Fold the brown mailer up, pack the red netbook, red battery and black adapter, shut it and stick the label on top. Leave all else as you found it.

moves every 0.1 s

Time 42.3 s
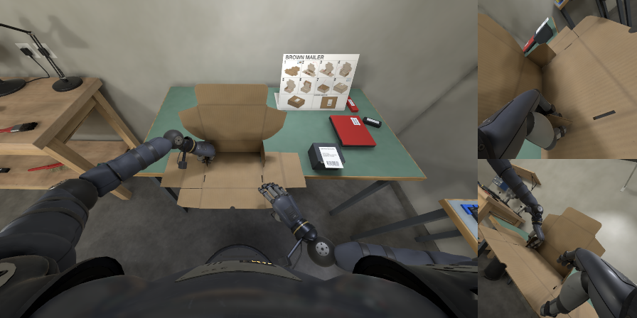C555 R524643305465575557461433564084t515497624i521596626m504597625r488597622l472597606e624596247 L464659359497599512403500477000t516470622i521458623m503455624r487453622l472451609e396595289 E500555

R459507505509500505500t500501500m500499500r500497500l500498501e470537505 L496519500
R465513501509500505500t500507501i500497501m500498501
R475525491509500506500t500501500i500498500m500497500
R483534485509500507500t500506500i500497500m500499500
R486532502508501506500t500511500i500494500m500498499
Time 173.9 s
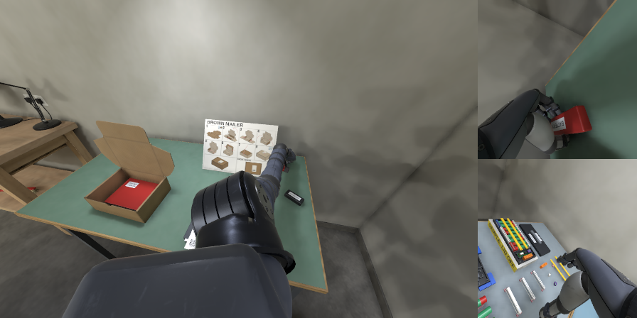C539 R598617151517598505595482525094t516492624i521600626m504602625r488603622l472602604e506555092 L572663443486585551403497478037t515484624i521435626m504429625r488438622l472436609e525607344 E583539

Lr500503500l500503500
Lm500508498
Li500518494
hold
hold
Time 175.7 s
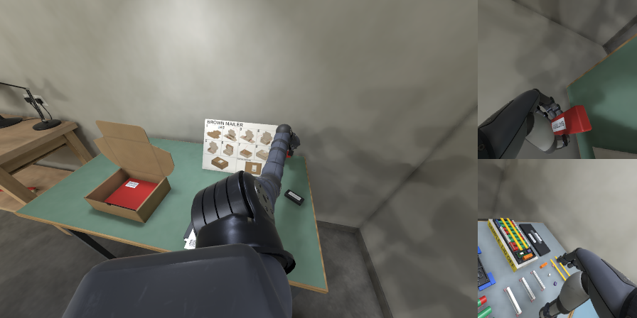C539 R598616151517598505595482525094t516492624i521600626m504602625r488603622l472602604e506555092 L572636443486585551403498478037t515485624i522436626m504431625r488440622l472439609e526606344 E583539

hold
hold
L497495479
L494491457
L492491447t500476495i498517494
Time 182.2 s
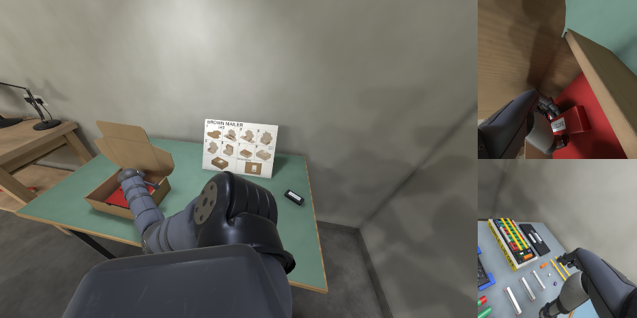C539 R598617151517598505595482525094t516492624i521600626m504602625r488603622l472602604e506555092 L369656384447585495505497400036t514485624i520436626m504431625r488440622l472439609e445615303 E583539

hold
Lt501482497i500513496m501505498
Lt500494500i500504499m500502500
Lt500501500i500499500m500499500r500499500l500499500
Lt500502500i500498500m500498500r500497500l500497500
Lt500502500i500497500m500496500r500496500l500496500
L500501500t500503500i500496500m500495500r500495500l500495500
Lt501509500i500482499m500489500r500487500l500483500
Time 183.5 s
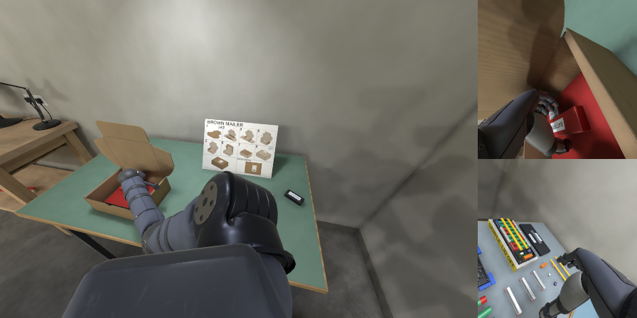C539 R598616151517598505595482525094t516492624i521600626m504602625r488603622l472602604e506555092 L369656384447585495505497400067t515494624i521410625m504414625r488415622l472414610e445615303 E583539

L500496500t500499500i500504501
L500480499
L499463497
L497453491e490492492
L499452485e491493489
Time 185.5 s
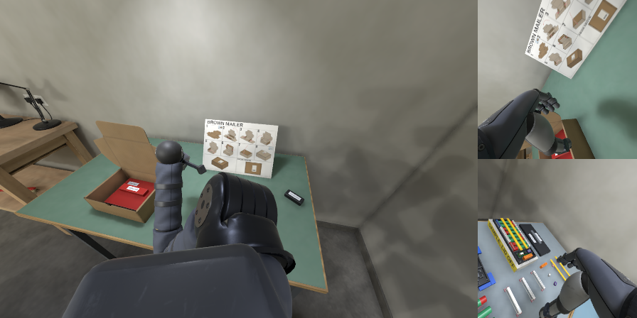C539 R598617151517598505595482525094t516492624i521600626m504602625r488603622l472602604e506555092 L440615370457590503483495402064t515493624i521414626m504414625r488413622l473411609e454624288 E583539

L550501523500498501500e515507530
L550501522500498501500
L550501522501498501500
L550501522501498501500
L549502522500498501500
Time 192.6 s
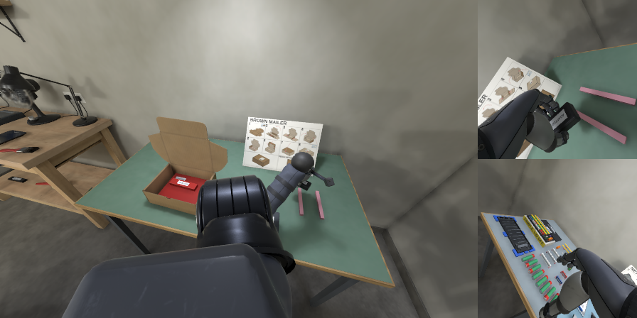C539 R598617151517598505595482525094t516492624i521600626m504602625r488603622l472602604e506555092 L571635376492599512430503429035t516480624i521430625m504430625r487431622l473434609e503631315 E583539

Lt498480495r501504499 B427499506
B426500504
B426500503
B426500505
B426499506
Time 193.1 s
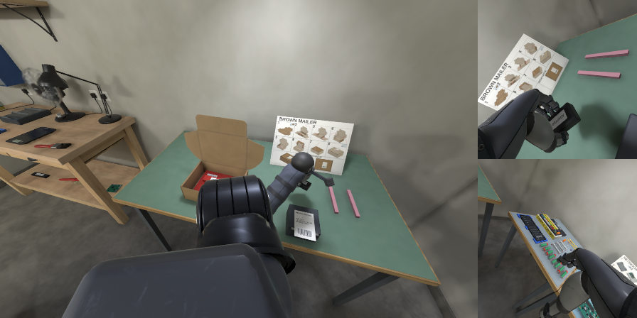C539 R598617151517598505595482525094t516492624i521600626m504602625r488603622l472602604e506555092 L571635376492599512430503429035t515480624i521430625m504430625r488431622l473434609e504631315 E583539

B427499506
B428499505
B430500503
B433500503
B436500504
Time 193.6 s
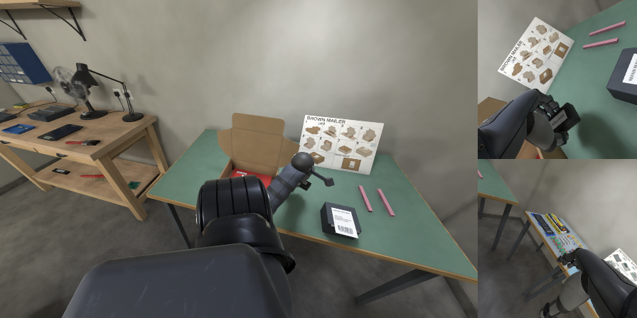C539 R598617151517598505595482525094t516492624i521600626m504602625r488603622l472602604e507555092 L571635376492599512430503429035t515480624i521430625m504430625r488431622l473434609e504631315 E583539

B440500505
B444500505
B448500505
B452500504
B457500503
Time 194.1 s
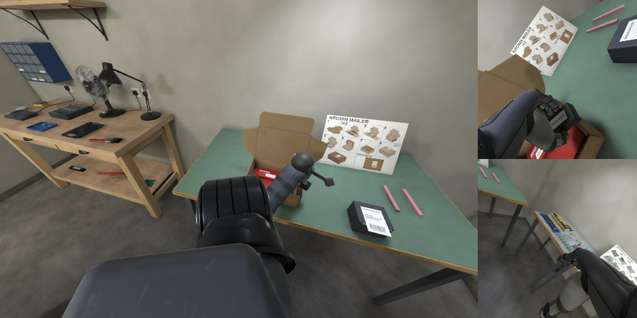C539 R598616151517598505595482525094t516492624i521600626m504602625r488603622l472602604e507555092 L571635376492599512430503429035t515480624i521430625m504430625r488431622l473434609e504631315 E583539

B463500503
Lt500479496i499511498 B469500502
B475500502
B481500501
B487500501
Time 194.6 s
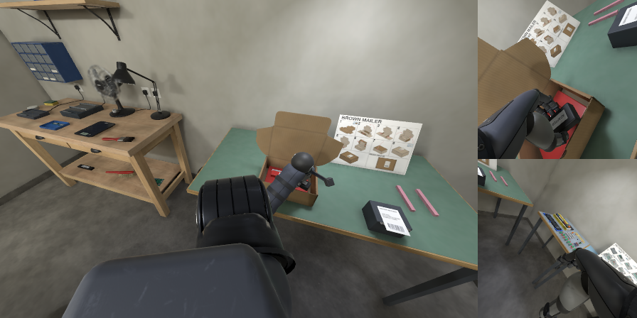C539 R598616151517598505595482525094t516492624i521600626m504602625r488603622l472602604e507555092 L571635376492599512430503429035t515480625i521430626m504430625r488431622l473434609e504631315 E583539

hold
B499500502
B503500507
B506500516
B509500525
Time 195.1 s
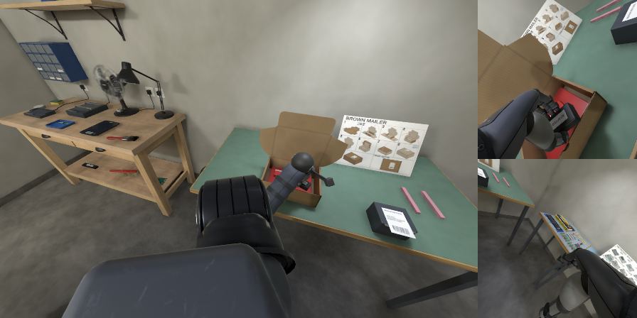C539 R598617151517598505595482525094t516492624i521600626m504602625r488603622l472602604e506555092 L571635376492599512430503429035t515480625i521430626m504430625r488431622l473434609e504631315 E583539

R501500501 L499500501 B511500534
B513500541
R501500501 B516500548
B519501555
L500499501 B521501562
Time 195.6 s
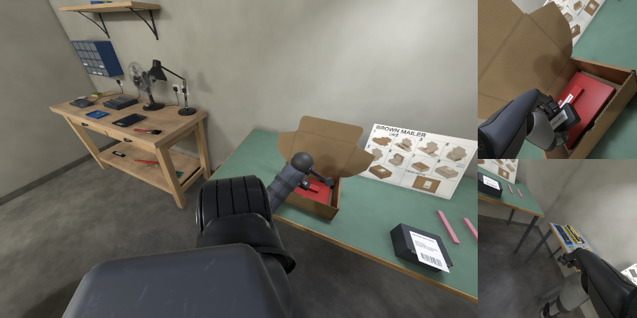C539 R598617151517598505595482525094t516492624i521600626m504602625r488603622l472602604e507555092 L571635376492599512430503429035t515480625i521430626m504430625r488431622l473434609e504631316 E583539

R501500501 L500500501 B522501567
B524501571
L499500500 B526502576
B527502580
R501500501 B527502581
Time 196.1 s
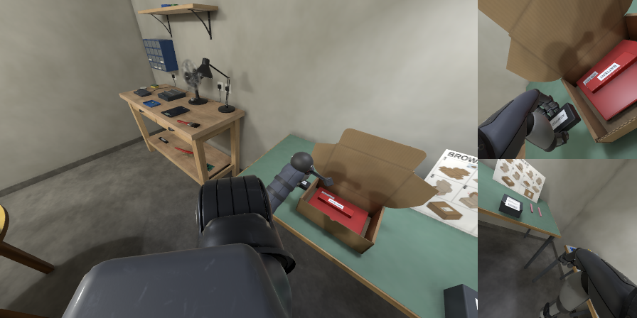C539 R599617151517598505595482525094t516492624i521600626m504602625r488603622l472602604e513555093 L571635376492599512430503429035t515480625i521430626m504430625r488431622l473434609e502631316 E583539

B528502582
B528502584
B528502585
B528502584
B528502582
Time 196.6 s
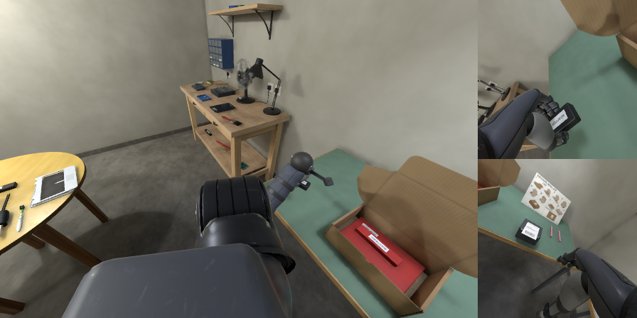C539 R599617151517598505595482525094t516492624i521600626m504602625r488603622l472602604e507555092 L571635376492599512430503429035t515480625i521430626m504430625r488431622l473434609e503631315 E583539

B527502580
B526502576
B524502572
Lt501479495 B523502567
B521502561
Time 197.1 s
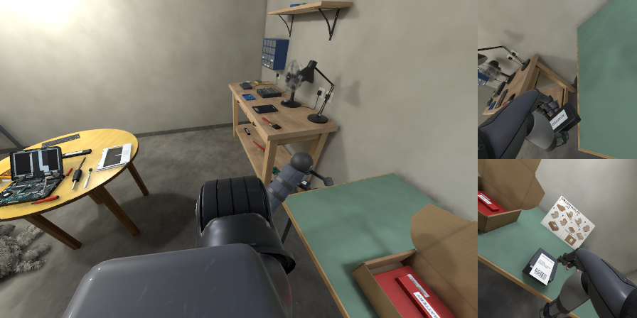C539 R599617151517598505595483525094t516492624i521600626m504602625r488603622l472602604e507555092 L571635376492599512430503429035t515480625i521430626m504430625r488431622l473434609e503631315 E583539

B519502554
R499500499 B516501547
L500499499 B514501540
B511501533
B509501527
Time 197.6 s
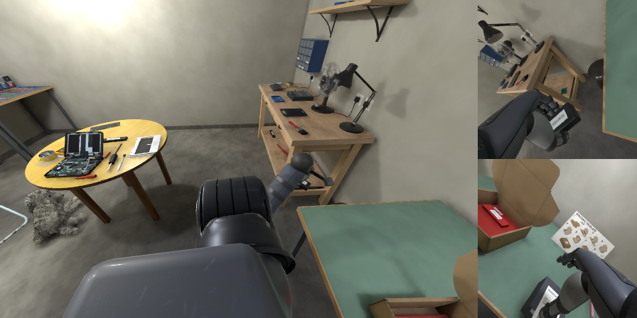C539 R598617151517598505595483525094t516492624i521600626m504602625r488603622l472602604e509555092 L571635376492599512430503429035t516480625i521430626m504430625r488431622l473434609e503631315 E583539

R499500499 B506501518
R498500499 L501499499 B503501510
hold
R498499499
hold
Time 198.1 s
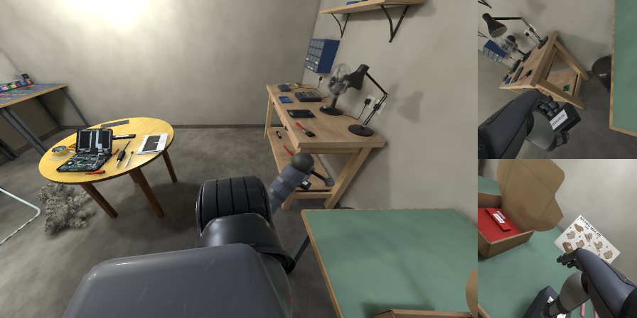C539 R598617151517598505595482525094t516492624i521600626m504602625r488603622l472602604e506555092 L571635376492599512430503429035t516480625i521430626m504430625r488431622l473434609e504631315 E583539

hold
hold
hold
hold
B500500500 E498500
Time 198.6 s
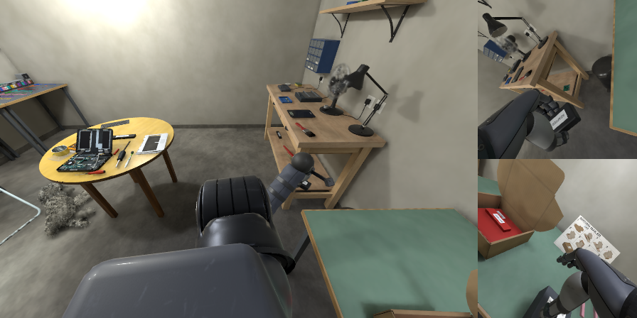C539 R598617151517598505595482525094t516492624i521600626m504602625r488603622l472602604e506555092 L571635376492599512430503429035t516480625i521430626m504430625r488431622l473434609e503631315 E583539

E486502
E464505
E435508
E405512
E378515
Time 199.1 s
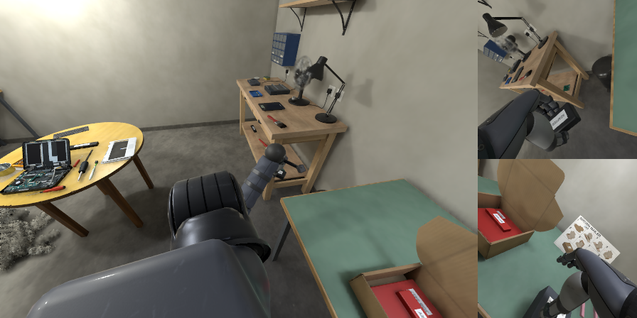C540 R610616169516598508590482541094t516492624i521600626m504602625r488603622l472602604e530555095 L545634386490599511443503418035t516480625i521430626m504430625r488431622l473434609e489631315 E573541

E356518
E341520
E334520
E336520
E345519
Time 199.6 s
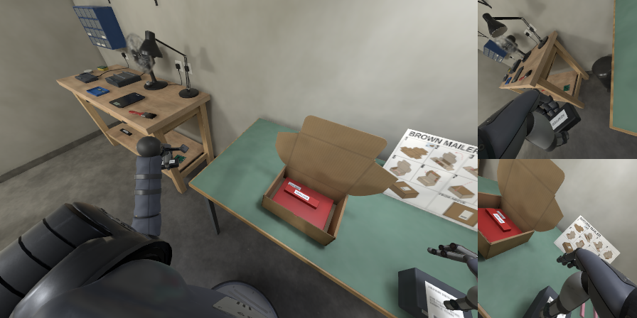C546 R621614266506598517534482593094t516492624i521600626m504602625r488603622l472602604e617553157 L421632373485599501518503402035t516480625i521430626m504430625r488431622l473434609e432629282 E528546

E362517
E385514
E414511
E447507
hold
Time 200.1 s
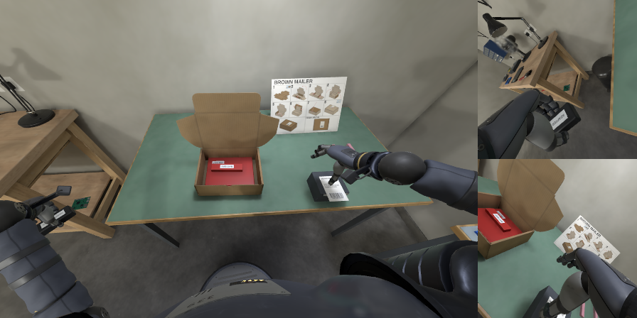C551 R572613336494598516468482593094t516492624i521600626m504602625r488603622l472602604e637551248 L350631292488599491576503435035t516480625i521430626m504430625r488431622l473434609e415628229 E489551

hold
hold
hold
hold
hold
L517488508498507498500
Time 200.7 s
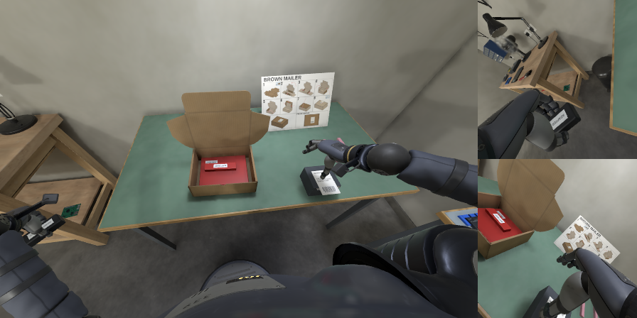C551 R568613338493598516465482592094t516492624i521600626m504602625r488603622l472602604e637551253 L348631287489599491578503437035t516480625i521430626m504430625r488431622l472434609e415627226 E487551

L534477516496514495500
L542471520495517494500
L543472520494517494500
L544480520494516495500
L545489521495516495500t499479495m500505499
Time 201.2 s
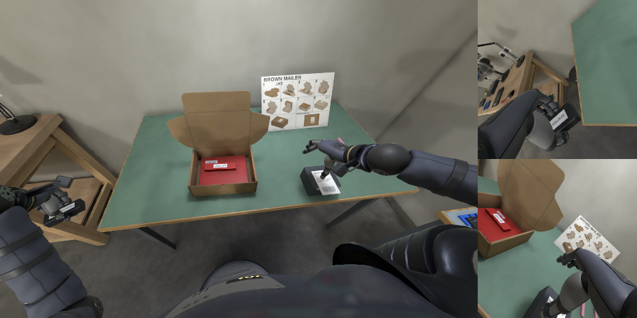C551 R568613338493598516465482592094t516492624i521600626m504602625r488603622l472602604e637551253 L371618297494598484556490418035t516480625i521430626m504430625r488431622l473434609e410625235 E487551

L548495522496515496500
L549498523496514496500e495496510
L549499523496513496500e479489501
L548500522496512497500e472485502
L548501521497511497500e479486508
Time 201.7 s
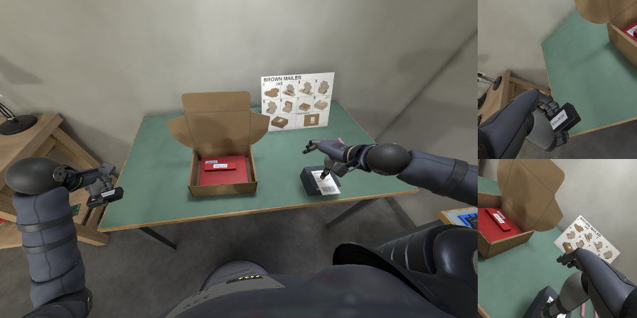C551 R568613338493598516465482592094t516492624i521600626m504602625r488603622l472602604e637551253 L397618309495597478533481408035t515480625i521430626m504430626r488431622l473434609e404620240 E487551

L548501521498511498500e487488516
L549499522499510498500e494490522
L550499523500509498500e500492526
L549499523500508499500e506494528
L548500522501507500500e513496529
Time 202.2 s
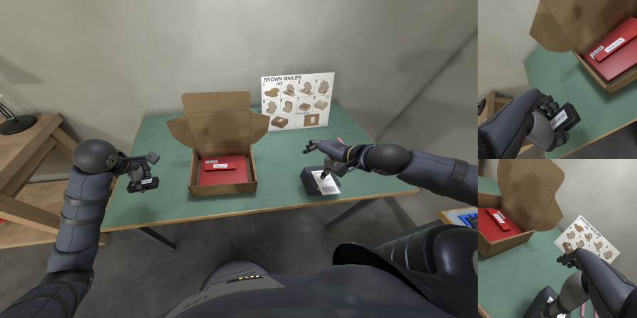C551 R568613338493598516465482592094t516492624i521600626m504602625r488603622l472602604e637551253 L420618320492597477517478404035t515480625i521430626m504430626r488431622l473434609e401615252 E487551

L549500521501505500500e519498529
L550499521502505500500
L549499522503504500500
L548499521503504501500
L548499521504503501500e523494525
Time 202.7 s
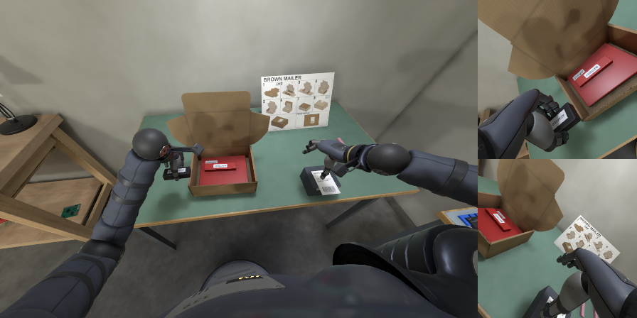C551 R568613338493598516465482592094t516492624i521600626m504602625r488603622l472602604e637551253 L446618331489597481509481402035t515480625i521430626m504430626r488431622l473434609e414614267 E487551

L548501521505502501500e512487526
L546509520505501501500e503483524
L544518518506501501500e501483520
L542524517506500500500e503484518
L539528516506500500500e509490515
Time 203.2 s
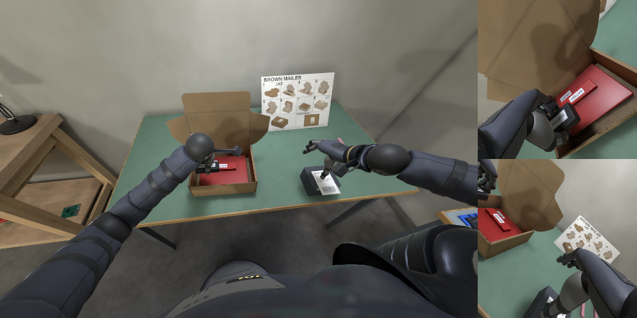C551 R568613338493598516465482592094t516492624i521600626m504602625r488603622l472602604e637551253 L471625342486599490507491401035t515480625i521430626m504430626r488431622l473434609e419606279 E487551

L530534512505500500500e512502504
L519541507503499500500e511511494
L508545501502499499500e505514487
L502545498501500499500
L499537497
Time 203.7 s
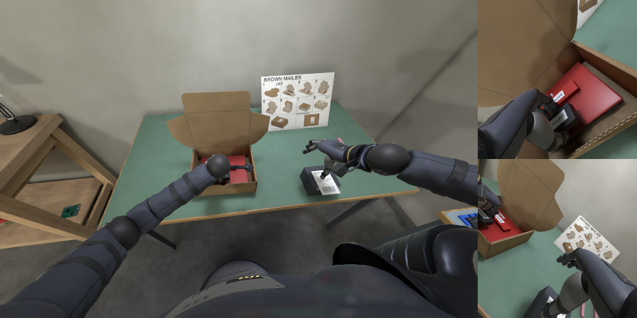C551 R568613338493598516465482592094t516492624i521600626m504602625r488603622l472602604e637551253 L480646346486599495508496400035t515480625i521430626m504430626r488431622l473434609e423610277 E487551

L499525498
L500512499
hold
hold
hold
L499502500t500484497i500508498m500504499r500502499
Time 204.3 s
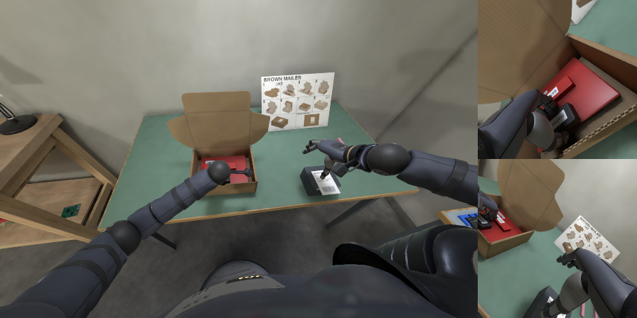C551 R568613338493598516465482592094t516492624i521600626m504602625r488603622l472602604e637551253 L480652346486599496508497400035t515480625i521430626m504430626r488431622l473434609e424612275 E487551

Lt500495499i500503499m500501499r500501500
Lt500501500i500499500m500499500r500499500l500499500
Lt500502500i500498500m500498500r500498500l500497500
Lt500502500i500496500m500496500r500496500l500496500
Lt500503499i500494500m500495500r500495500l500495500
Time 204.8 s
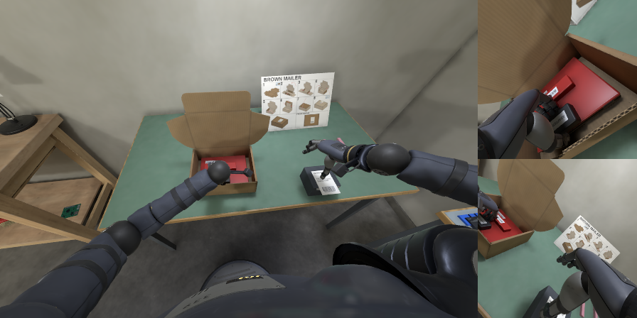C551 R568613338493598516465482592094t516492624i521600626m504602625r488603622l472602604e637551254 L480653346486599496507497400040t515484625i521430625m504428625r488429622l472431609e423612275 E487551

Lt500507499i500487500m500491500r500490500l500486500
Lt500504500i500487500
Lt500501500i501488500
hold
hold
hold
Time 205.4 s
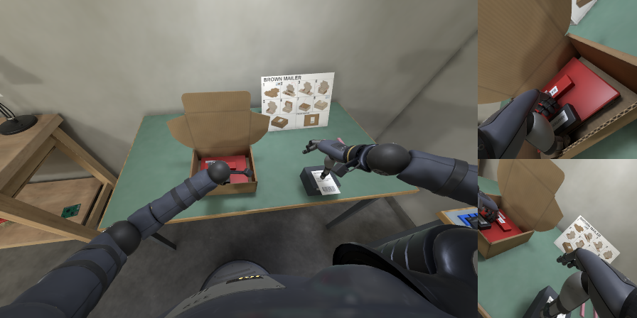C551 R568613338493598516465482592094t516492624i521600626m504602625r488603622l472602604e637551254 L480653346486599496507497400055t515487624i521416625m504419625r488419622l472417610e423612275 E487551

L500499501i500499501
L500489501
L500476502i500502501
L499468502i500504500
L500465501i500504500
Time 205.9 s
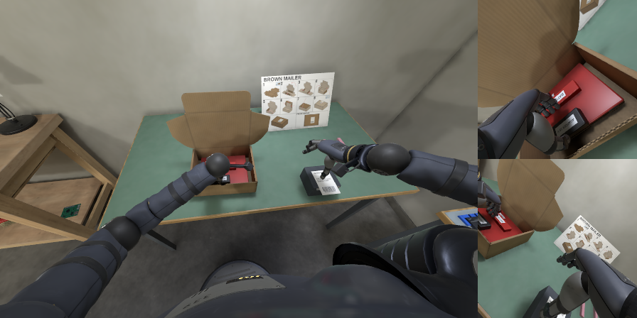C551 R568613338493598516465482592094t516492624i521600626m504602625r488603622l472602604e637551253 L480642346486599495508496400054t515487624i521418626m504419625r488419622l472417610e423610277 E487551

L500463501e499487514
L500465501
L499477501
hold
hold
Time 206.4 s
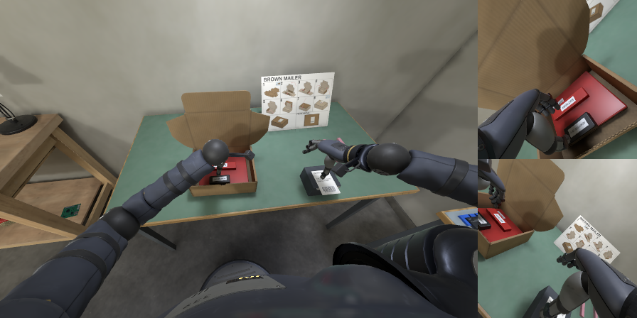C551 R568613338493598516465482592094t516492624i521600626m504602625r488603622l472602604e637551253 L480630346486599495507496400053t515487624i521419626m504419625r488419622l472417610e423606282 E487551

hold
R495499512498501508500t500493498i500509497m500507499r500507498l500503498 L478499503501499492500t500508501i500492500m500492500r500492500l501494500
R490498525496503515500t500486494i500515493m500515494r500513495l500510493 L456498505503498484500t500517501i500483500m500483500r500484500l500488497
R487498531495503518500t499486493i500515493r500512495 L445499506503498481500t500522499i500477498m500477500r500477500l500484495
R486498531495503519500i500512493r500508496 L445499506503499481500t500525493i500476493m501479497r500476495l500483491
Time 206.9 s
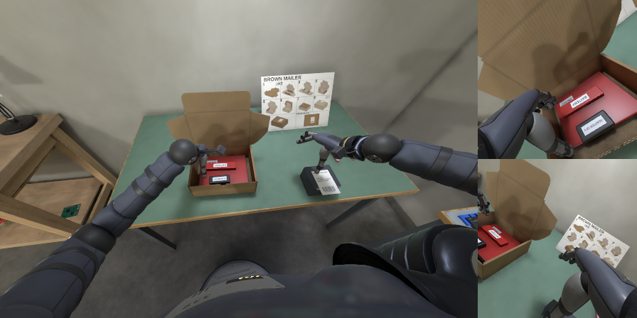C551 R563612348473596511472481594096t515478618i521612622m504616620r487615617l473608600e636551261 L464630349508600498509498400093t515507624i521399625m504399626r488398622l473405607e410608272 E487551

R488498531496503519500t500497498r500504498 L446498505503498481500t498520492i500481492m501480493r500484495l499480488e457498463
R489498530496503519500 L448498505503498481500t499512494m500487494r500489495
R489499529495503518500i500505496l499504497 L449498505504498481500t500505497r500493497
R488499529495503518500 L448499505504498481500t501502499l499494496
R488499528496503517500 L451500505503498483500l499496497
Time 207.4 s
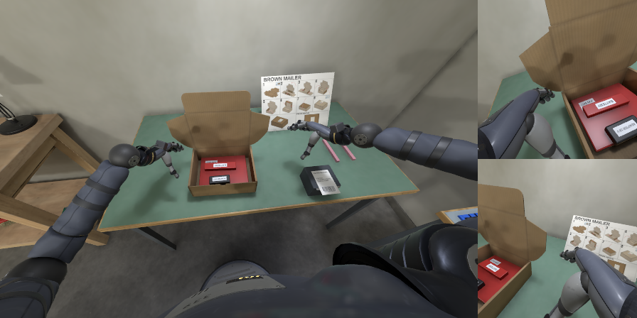C551 R555611364443582505483482597096t515477617i521616619m504617619r487618615l472611597e633552275 L437629352541591505512501401096t515523617i521384618m504383619r488383616l472388597e391606254 E487551

R490499526496503516500l499504497 L456500505502498484500l499496497
R491499525496504516500 L458500504502498484500
R490500525496504516500 L456499504503498484500
R485500522496503517500e490523517 L455499505504498483500
R476500517495503518500e490530513 L456499507503498482500
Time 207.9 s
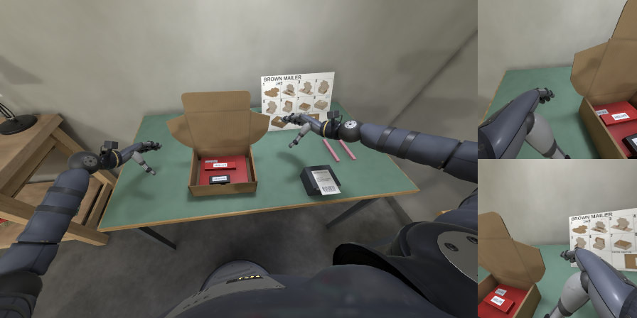C551 R549609376423564503492485599096t515477617i521616619m504617619r487618615l471615595e628558287 L416628354564576511515502401096t515523617i521383618m504383619r488382616l471385595e385604246 E487551

R470500512495503519500 L471495511503499481500
R468499510496503519500 L502487518503499481500
R469499509496503519500e485539507 L528483523503498481500
R471499510495503519500e482543505 L537479526503498481500
R472499510495504519500e479545503 L536479526503498481500
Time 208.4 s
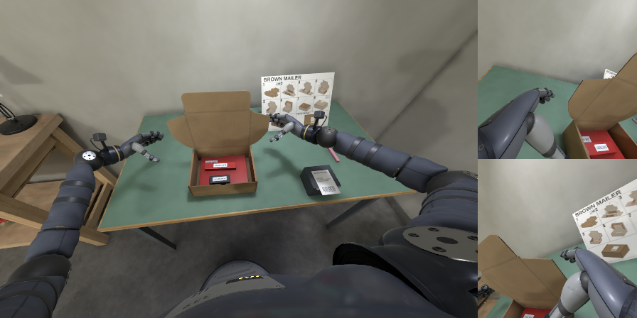C551 R530608382405531503502494600096t515477617i521616619m504617619r487618615l471615595e620578291 L421619366588545517518501402096t515523617i521383618m504383619r488382616l471385595e392607254 E487551

R471498511495504519500e475544502 L534479525503498481500
R475499509496503516500e476538501 L533479525503498481500
R486499505e486521500 L533479525504498481500
R497500501499501502500e496506500 L528482521503498484500
L516490511
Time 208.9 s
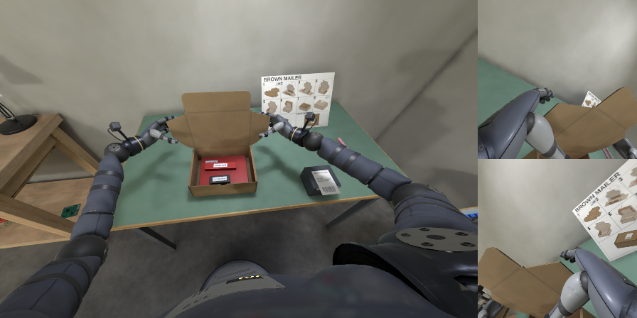C551 R522607385401514506506500600096t515477617i521616619m504617619r487618615l471615595e611593292 L436608378596516521522500402096t515523617i521383618m504383619r488382616l471385595e406611265 E487551

R501500499500500500500 L505497502500500498500
R499499499
hold
hold
hold
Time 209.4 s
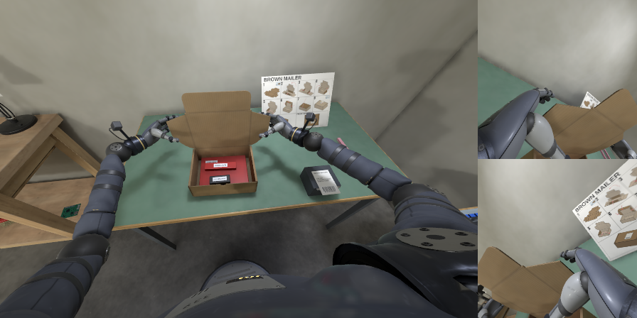C551 R522607385401514506506500600096t515477617i521616619m504617619r487618615l471615595e612593292 L438607378597514521522500402096t515523617i521383618m504383619r488382616l471385595e407611266 E487551

hold
R500500501
L499500500
hold
hold
hold
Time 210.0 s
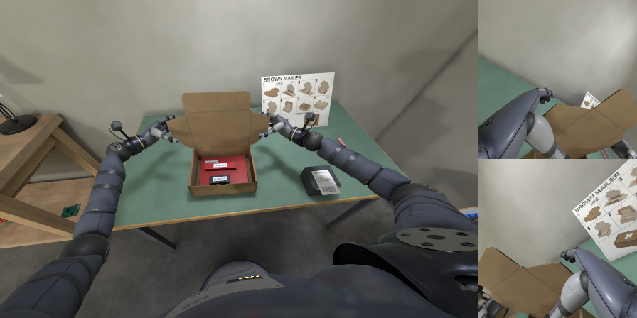C551 R522608385401514506506500600096t515477617i521616619m504617619r487618615l471615595e611593292 L437607378597514521522500402096t515523617i521383618m504383619r488382616l471385595e407611266 E487551

Le492496498
Le482491497
Le478487496
Le479485497
Le480484498
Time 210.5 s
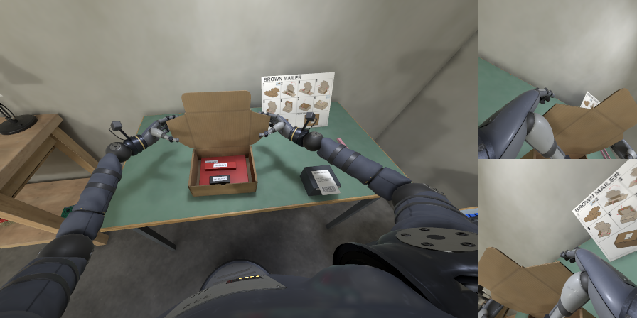C551 R522607386401514506506500600096t515477617i521616619m504617619r487618615l471615595e611593292 L438607378597514521522500402096t515523617i521383618m504383619r488382616l471385595e399606265 E487551

Le482484499
Le484484500
L500500500e485484501
R490500497 L510500499e491490500
R476499495500499500500 L523499498500499499500e498498500
